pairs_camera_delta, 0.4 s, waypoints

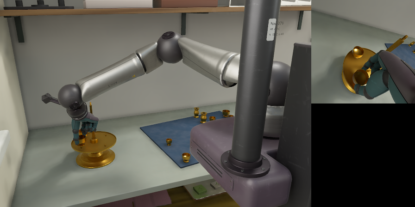R -278 128 995, -15 92 37, 22 -33 92, 22, tips 15 20 124, 15 69 125, 6 45 63, -10 43 56, -22 42 51. Base. Camera 569, -1 -94 -34

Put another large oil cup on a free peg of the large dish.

position x=-1 y=+2 z=+3 rotation rx=+0.2 ry=-0.2 rz=+0.3 grip=-15 thumb thumb_x=+1 thumb_y=+12 thumb_z=-3 index index_x=+2 index_y=-11 index_z=-2 middle middle_x=+0 middle_y=-1 middle_z=+1 ring ring_x=+0 ring_y=+0 ring_z=+0 little little_x=+0 little_y=+0 little_z=+0 | base forward=+0 left=+0 turn_left=+0.0
